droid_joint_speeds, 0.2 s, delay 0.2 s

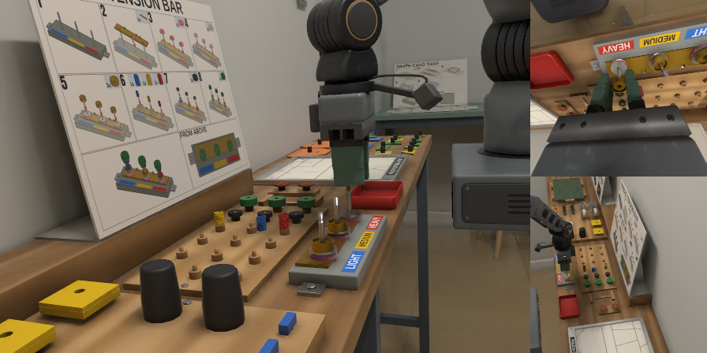R joints -49 19 123 0 39 49, 304 280 75, -1 0 -100, 1 100 0, 23. Torso joints 483. Camera 182 906 202, 36 -91 -19, -93 -35 -8

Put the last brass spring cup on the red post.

[0.00, 0.23, 0.02, 0.00, -0.24, 0.00, 0.86, 0.000]
